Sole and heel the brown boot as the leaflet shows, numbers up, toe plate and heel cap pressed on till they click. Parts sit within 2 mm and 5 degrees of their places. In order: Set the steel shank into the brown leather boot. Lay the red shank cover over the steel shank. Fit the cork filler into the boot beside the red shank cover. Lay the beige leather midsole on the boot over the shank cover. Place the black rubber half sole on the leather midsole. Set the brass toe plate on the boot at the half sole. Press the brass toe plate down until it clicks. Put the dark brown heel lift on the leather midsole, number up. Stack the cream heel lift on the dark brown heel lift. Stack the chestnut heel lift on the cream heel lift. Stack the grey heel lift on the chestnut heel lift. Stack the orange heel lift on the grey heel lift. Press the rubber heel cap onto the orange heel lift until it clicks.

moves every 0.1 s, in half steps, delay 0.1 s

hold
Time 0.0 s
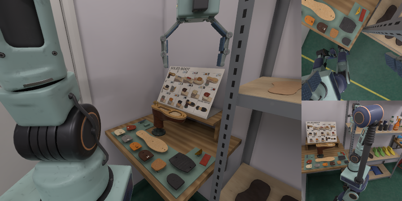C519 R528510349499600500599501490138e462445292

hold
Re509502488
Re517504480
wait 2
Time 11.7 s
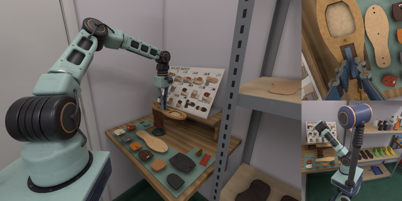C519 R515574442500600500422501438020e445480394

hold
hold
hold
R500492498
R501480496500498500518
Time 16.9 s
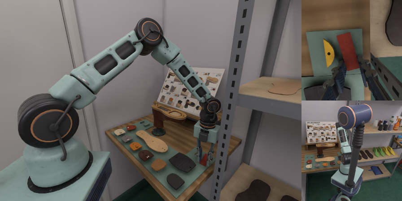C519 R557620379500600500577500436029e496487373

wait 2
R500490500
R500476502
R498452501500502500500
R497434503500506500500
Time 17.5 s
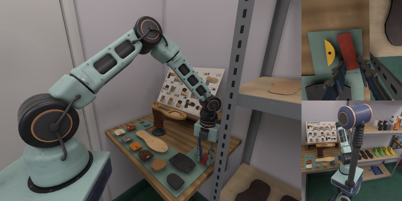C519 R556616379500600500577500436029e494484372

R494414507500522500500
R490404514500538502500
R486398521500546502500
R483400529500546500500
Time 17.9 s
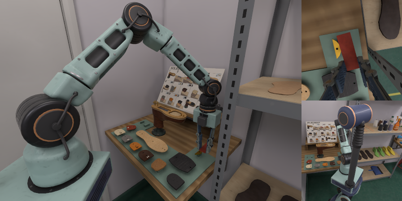C519 R555597381500600501562500422029e483474371

R476406537500546500500
R468412546500546502500
R463420557500548502500e442480517
R459428564500546500500e444486519
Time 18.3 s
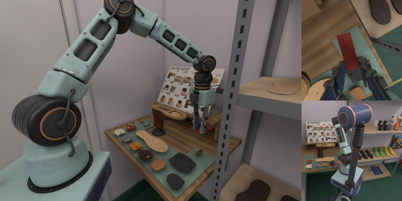C519 R550579388500600501535500406029e474468372

R453440573500546500500
R448450576500546500500
R445462581500548502500
R444472585501548502500
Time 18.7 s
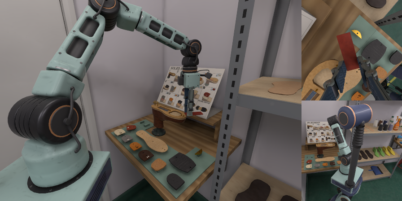C519 R538564406501600500496500400029e459466377

R444480587502546500500
R441484588502546500500
R442490587502546500500
R441498588502548500500
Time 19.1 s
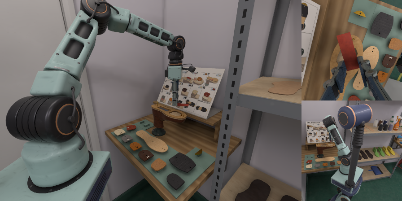C519 R527559422500600500466500406029e452468382

R441510588502548500500
R445524583502546500500e467540541
R458540564502540500500
R473550541502532500500
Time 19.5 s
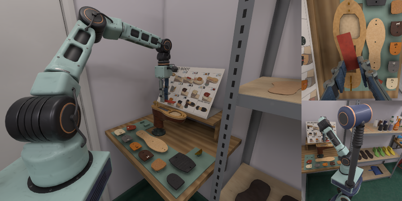C519 R513562442500600500433500426029e444477392

R487544519502524500500
R496528507500514500500
R500514502500506500500
hold
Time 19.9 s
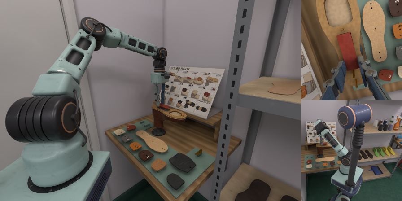C519 R510571446500600499422500437029e443481395

hold
hold
R500502500500502500500
R502506500
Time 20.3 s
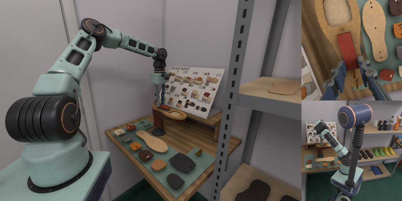C519 R510571446500600500422500438029e443481395

R502510500
R502512500
R500512500
R500510500
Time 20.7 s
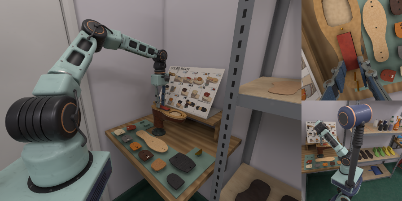C519 R511573446500600500421500438029e443482395

R500506500
hold
hold
R500500500500500500510
R500500500500500500508
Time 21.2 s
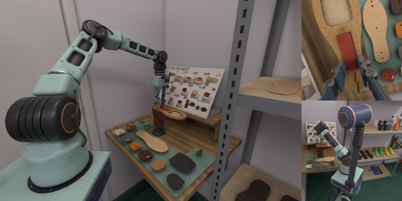C519 R511574446500600500421500438029e443482395

hold
hold
hold
hold
R498492500
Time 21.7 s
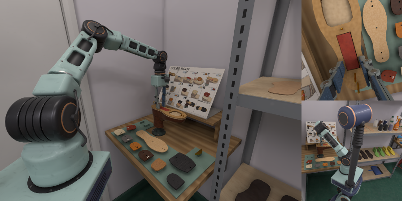C519 R511574446500600500421500438037e443482395

R498478500500498500537
R500454498500488500500
R499436494500476500500
R498418485500468500500
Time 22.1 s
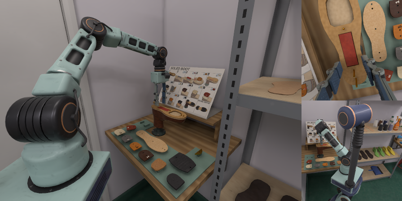C519 R511565446500600500427500431061e444478392

R497412472500462500500
R496428458500464500500
R493454445500468500500e484456457
R491488430498466500500
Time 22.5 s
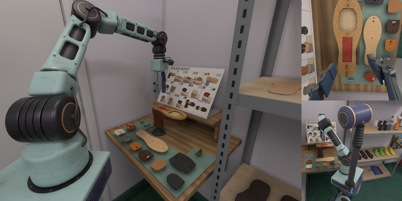C519 R510550437500600501448501415074e442467383

R490516417498462500500
R491538411498460501500
R492552416498460501500
R492564422498458500500
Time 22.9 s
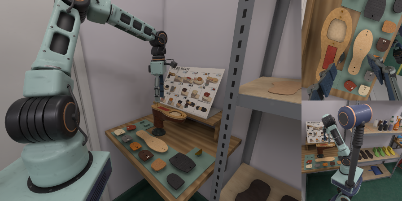C519 R508557418500600501476501403074e440458371

R490568423498458500500
R492570424498458500500
R491572428498458500500
R491574428498458500500
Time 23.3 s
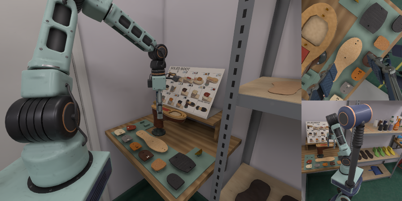C519 R506573402500600500508500400074e443455365

R491574428498458500500
R493576428500458500500
R492576430500456500500
R492576434498456500500
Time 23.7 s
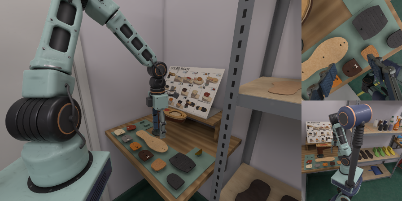C519 R504589387500600501539501408074e450455363

R491578438498458500500
R494574449498464500500e552520515
R497562460500470500500e550522512
R497544477500478500500e539516508
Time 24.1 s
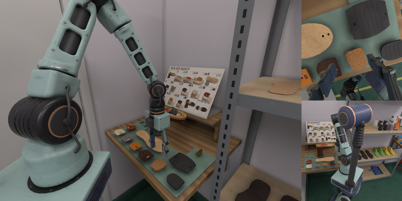C519 R503605375500600500563500422074e461459365

R499528489500486500500
R499514498
hold
hold
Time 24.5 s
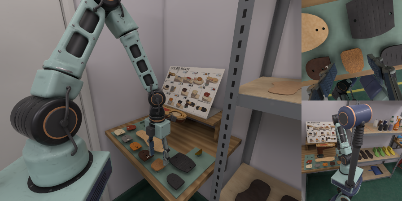C519 R503609374500600500568500426074e465460366

hold
R500510498
R501520494500502500500
R501526496
R500526498
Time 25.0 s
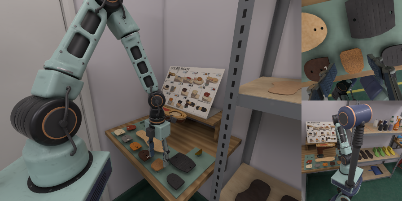C519 R503612373500600500567500426074e468462367

R500520500
R500512500
R500504500
hold
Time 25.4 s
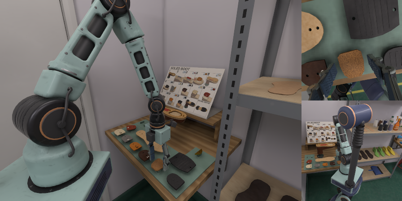C519 R503615373500600500567500426074e471464368

R500500502500500500473
R500500500
hold
hold
